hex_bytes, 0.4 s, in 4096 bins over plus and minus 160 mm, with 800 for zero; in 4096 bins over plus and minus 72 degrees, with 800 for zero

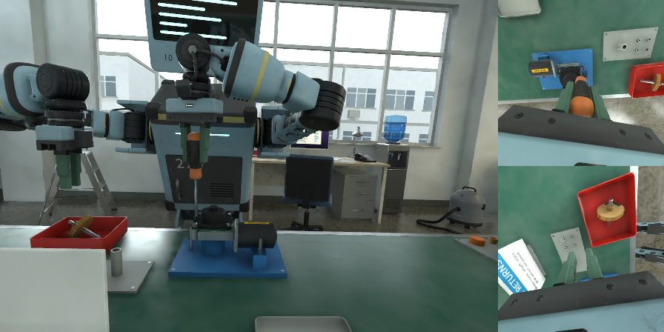R -388 131 542, 0 100 -1, -3 1 100, 19. L -115 65 547, 1 100 0, -97 1 26, 29. Base. Camera 318, 1 15 99, 100 -4 0

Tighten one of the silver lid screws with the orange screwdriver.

800800800800800800D417F77D58057FD7FC272FEE800800800
